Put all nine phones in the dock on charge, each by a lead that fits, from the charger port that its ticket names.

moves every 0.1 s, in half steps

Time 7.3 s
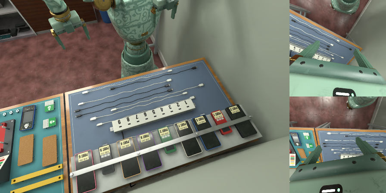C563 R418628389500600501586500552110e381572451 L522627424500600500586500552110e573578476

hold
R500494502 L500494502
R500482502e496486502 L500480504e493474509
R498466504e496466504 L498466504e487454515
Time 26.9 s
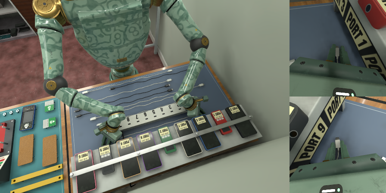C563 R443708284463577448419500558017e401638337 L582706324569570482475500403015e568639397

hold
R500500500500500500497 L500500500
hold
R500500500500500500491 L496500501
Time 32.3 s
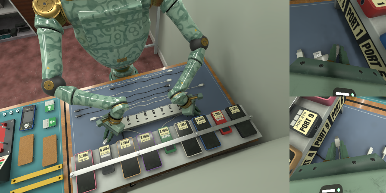C563 R448697291462577448419500558015e400637336 L574703326569570482475500403011e567640397

L473468507
L471468508
L471468508
L480480505
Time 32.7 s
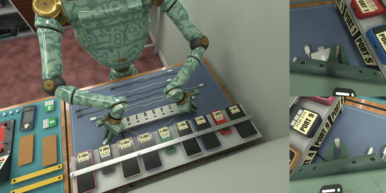C563 R448697291462577448419500558015e400637336 L567696328569570482475500403011e568640398

L493492502
hold
hold
L511512497
L524524495
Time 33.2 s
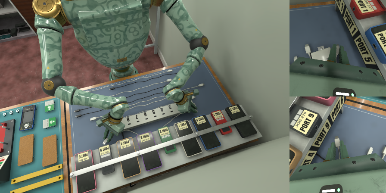C563 R448697291462577448419500558015e400637336 L568697328569570483476500403011e568640397

L529528494
L529528494
L524526495
L518522497
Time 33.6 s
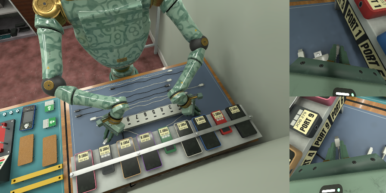C563 R448697291462577448419500558015e400637336 L574703326569570483476500403011e567640397

L511516499
L504510499500500500510
hold
L500502506502500501500
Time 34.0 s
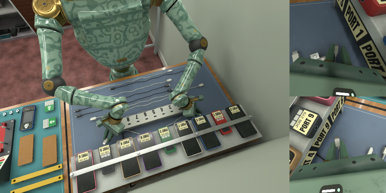C563 R448697291462577448419500558015e400637336 L576706325569570483476500403020e566641396

L500502508
hold
L493502509
L489504509
L487506511
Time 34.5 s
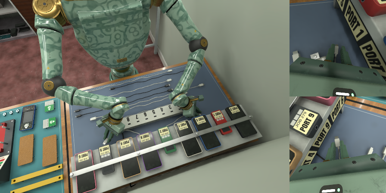C563 R448697291462577448419500558015e400637336 L576706325569570483476500403019e566641396

L487510511
hold
hold
hold
L487506511
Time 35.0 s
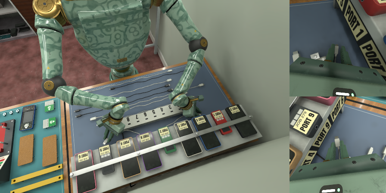C563 R448697291462577448419500558015e400637336 L576706325569570483475501403019e566641396

L487500511499498502481
hold
hold
L496500507498500499500
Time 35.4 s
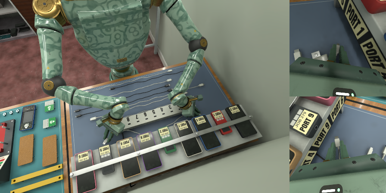C563 R448697291462577448419500558015e400637336 L575706325569571483476500403011e566641397

L494498507
L489488509
L483478510
L476470512
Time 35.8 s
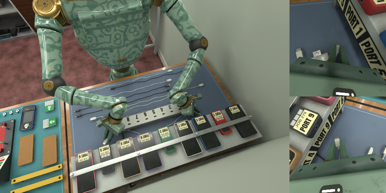C563 R448697291462577448419500558015e400637336 L573703326569571482475500403011e567641397

L470466510
L469464508
L469468508
L480480505
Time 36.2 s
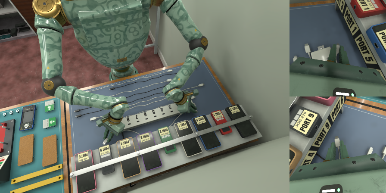C563 R448697291462577448419500558015e400637336 L566696328569571482475500403011e567641398

L493492502
hold
hold
L513512498
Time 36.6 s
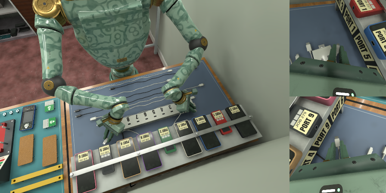C563 R448697291462577448419500558015e400637336 L566696328569571482475500403011e567641398

L524526495
L529530494
L528528496
L524526496
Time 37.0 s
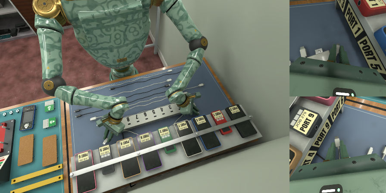C563 R448697291462577448419500558015e400637336 L571701327569571483476500403011e567641398

L520524497
L511516497
L511518499500500500510
L511520499
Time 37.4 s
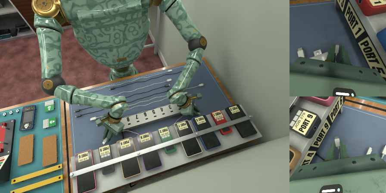C563 R448697291463577448419500558015e400637336 L573703326569571483475501403021e566641397

hold
hold
L510520503
L507520504
L505522505e502500501
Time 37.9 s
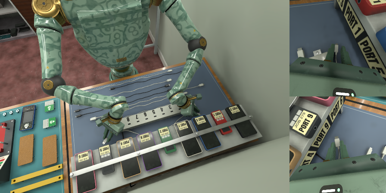C563 R448697291463577448419500558015e400637336 L573703326569571483476501403020e566641397

L503524505
L503528505
hold
hold
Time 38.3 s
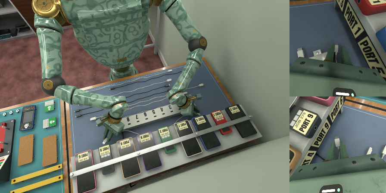C563 R448696291463577448419500558015e400637336 L573703326569570483476501403021e566641396

L503514505
L501502502499502504503
L501494502502506509500
L503488503502508513500
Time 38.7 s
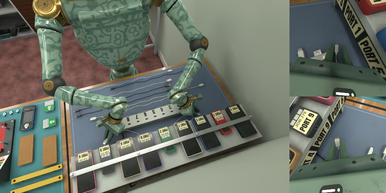C563 R448697291462577448419500558015e400637335 L573703326567573483474502404024e568640397

L501490502503512518500
L501496502506514523500
R500500500 L502498501507516525500
L501496502508516523500
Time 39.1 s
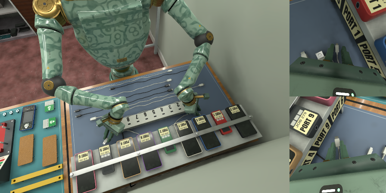C563 R448697291462577448419500558015e400637336 L573702326552583480463501407024e574636401

L499498502504508514500
L500498500500502506500
hold
L499500502
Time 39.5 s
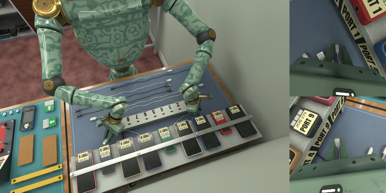C563 R448697291462577448419500558015e400637336 L574701326546587480460500409024e575634402

hold
hold
hold
L499500502
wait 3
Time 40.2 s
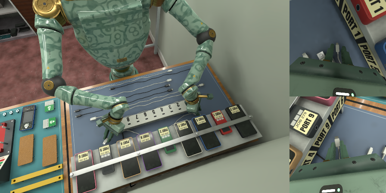C563 R448697291462577448419500558015e400637336 L573701327546587480460500408024e575634402

L499510502
L498518501
L498520501
L498520499
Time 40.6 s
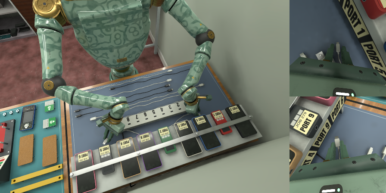C563 R448697291462577448419500558015e400637336 L573705327546587480460500408024e575636402

L498518499
L498516501
L495516503
hold
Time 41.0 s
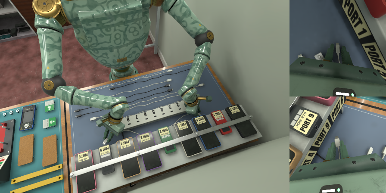C563 R448697291462577448419500558015e400637336 L574706326546586480460501409024e574636402

hold
L493504504
L493500504500500500491
hold
hold
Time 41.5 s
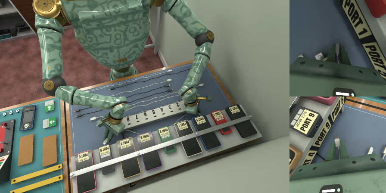C563 R448697291462577448419500558015e400637336 L574706326546586480459501409015e574636402

hold
hold
L491500502498500501497
L491500502498500501492
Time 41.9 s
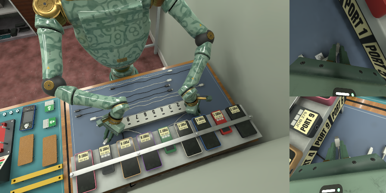C563 R448697291462577448419500558015e400637336 L574706326546586479459500409011e574636402

hold
L491500502499498502503
hold
hold
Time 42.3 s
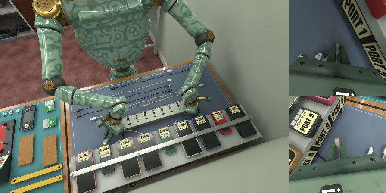C563 R448697291462577448419500558015e400637336 L574706326546586480459500409014e574636402

L493500502500500500500
hold
hold
L492502498
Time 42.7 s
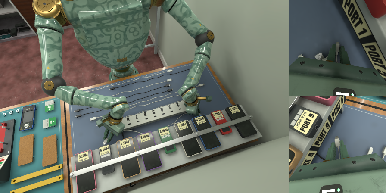C563 R448697291462577448419500558015e400637336 L574706326546586480459500409014e574636402

L493502494
L494506492
L493510494
hold
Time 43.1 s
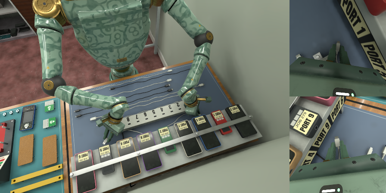C563 R448697291463577448419500558015e400637336 L574707325546586480459500409013e573637401

hold
hold
hold
L498504499
L498500499501500502487
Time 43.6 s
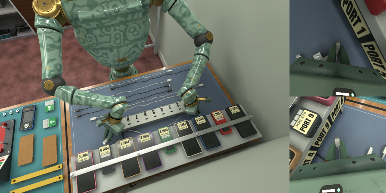C563 R448697291463577448419500558015e400637336 L574707325547586480460500409013e573637401

hold
L498500499500500500500
hold
L498498499
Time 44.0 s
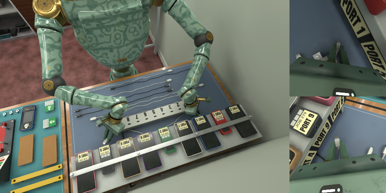C563 R448697291462577448419500558015e400637336 L573707325546586480460500408011e573637401

L494488500
L491474504
L486464506
L483460510
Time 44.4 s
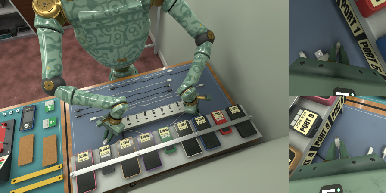C563 R448697291462577448419500558015e400637336 L571702326546586480459500409011e574635401

L480458511
L479462509
L486476504
hold
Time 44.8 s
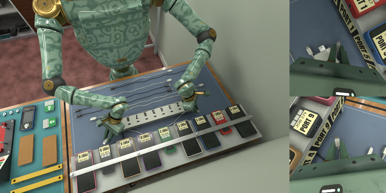C563 R448697291462577448419500558015e400637336 L567695328546586480460500409011e576633402

hold
L499500502
R499494504 L499496504
R496464520499502498500 L497482510
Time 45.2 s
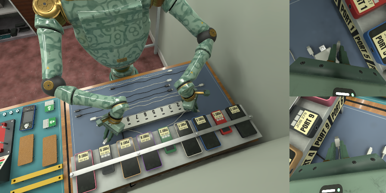C563 R448695292462577448419500558015e400637335 L567694328546586480460500409011e576633402

R492434535500506494500e469480491 L495464517
R491430539499510489500e470476489 L491458523500502500500
R494440536496516484500 L490458522500504500500
R498450530496520478500 L490462522500506500500
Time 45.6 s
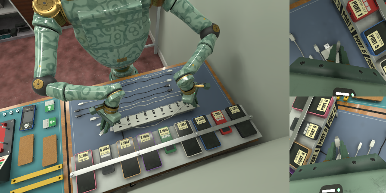C563 R447681299466579449425510565015e394633334 L565685332546586478457500409011e579630405

R498458529496524476500 L489462524499508498500
R498462529497526474500 L487464525499510498500
R498464529495526474500 L487466525498510499500
R499472533495524474500 L486468527498510499500
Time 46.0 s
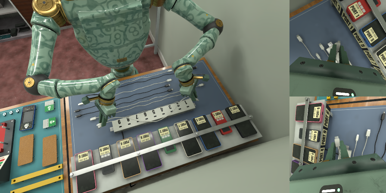C563 R446673306473584452441526577015e389628332 L562678338545585473451499413011e583627409

R496476534495524474500 L485470529499512498500
R495482538498526472500 L483474530501512498500
R497486541498526472500 L482476532501512498500
R497488541495524474500 L482478532498514499500
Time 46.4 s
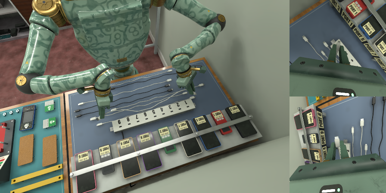C563 R445670314483587454464538585015e383625332 L559672345543584468443499418011e586624413

R498490543495524474500 L482482534498514499500
R498492545495524474500 L480484534499514498500
R496492545495524474500 L480486532499514498500
R497492541495526474500 L480490526499514498500
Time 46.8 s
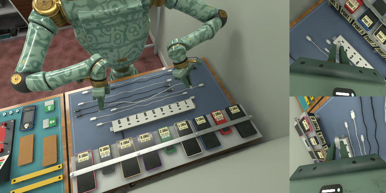C563 R444668324492588452489547588015e379624333 L555669352541583462434499425011e588622419

R501492540498526472500e488506507 L479492521496516499500
R507496533497524474500 L480496511496516499500
R513498527495524474500 L480498503499514498500
R522500517495524474500 L479500494499514498500
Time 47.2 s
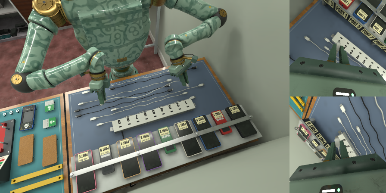C563 R447667330501587451516549586015e378625334 L550668354538582456426499433011e588622421

R528504510495524474500 L479500488498516499500
R536508504496524472500 L477502487498516499500
R542508499496524472500 L474504488496516499500
R544510498495524474500 L474506490497516497500
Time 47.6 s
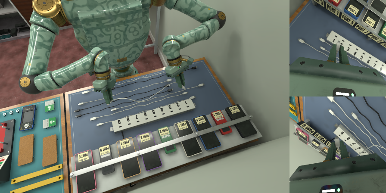C563 R455669331509584447541545579015e382630335 L545669351533580450418498443011e587624419

R544510498493524473500 L472508490497516497500
R543508496494524471500 L473510484498516499500
R542508498496524472500 L473512478498516499500
R542510498495524474500 L475512472497514497500
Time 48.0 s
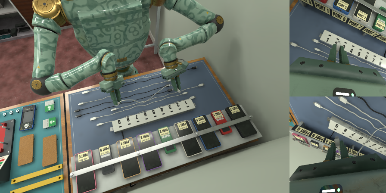C563 R465671330515580442564537567015e388636337 L539671347528579446412499453011e585626416

R543510496493522473500 L478514469497514497500
R543508496493522473500 L483514466498514499500
R542508498496524472500 L485512465498514499500
R540508497496524472500 L487512465498512499500
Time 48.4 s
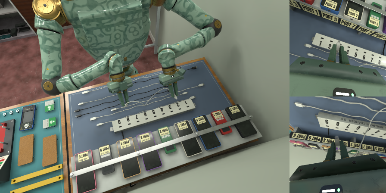C563 R474673329520574436582524553015e395643340 L535674339523578442407500462011e583629412

R539508495493524473500 L490514464496510499500
R535512493493524473500 L492514464496510499500
R532518490495522474500 L491514466498510499500
R527524485496518478500 L495514467498508499500
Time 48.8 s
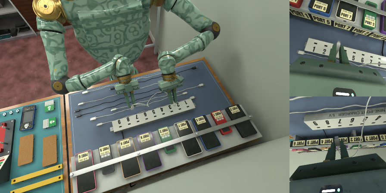C563 R482677327521567429593508536015e401648344 L534678331520577439405500469011e581630409

R521532477497516480500 L501516467498506499500
R515542469498512485500e505494495 L507516469500504500500
R512548466498506491500e505488489 L508512473
R507530477 L504506485e499494489
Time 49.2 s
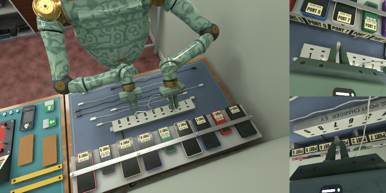C563 R485686320521564426596500528015e403648344 L535681324518577438404500471011e579631406

R500510492
hold
hold
L500500500
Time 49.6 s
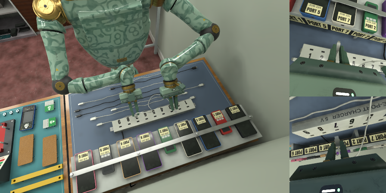C563 R485686320522564427596500529015e403647343 L535681324518576438404500471011e579630406

hold
R501504498 L502496492504500501500
R504512493 L507492477512500503500
R508518488 L510490465517500505500
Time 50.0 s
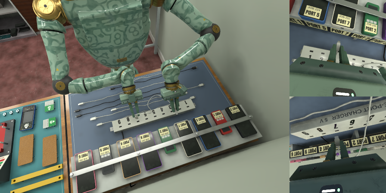C563 R486688319522564427596500529015e403647343 L536680321517580443404500471011e579629403

R507520490 L511490462519500507500
R506518493501500498500 L508488465515500506500
R503516497 L506490471511500505500
R502516501 L505494476
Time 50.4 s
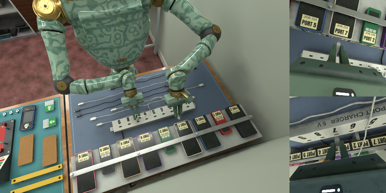C563 R487692317522564427596500528015e404648343 L538678313513586452404499471011e577626397

R499516502 L506498481
R500512500 L505500489
R501506498 L502502494
R501506496 L502504492
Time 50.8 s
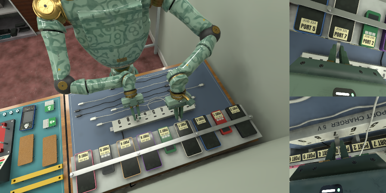C563 R487694317522564427596500529015e405648344 L538678311513586451404499471011e576625395

R501512496502500501500 L506502487498500499500
R501514496 L506502485
hold
L506502487497500497500
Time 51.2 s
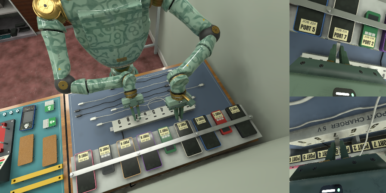C563 R487695317522564426596500529015e405648344 L539678311513587452404499472011e575625395

hold
hold
R499518496504500501500e503494497 L507504481
R499526496506500502500 L510504474494500498500
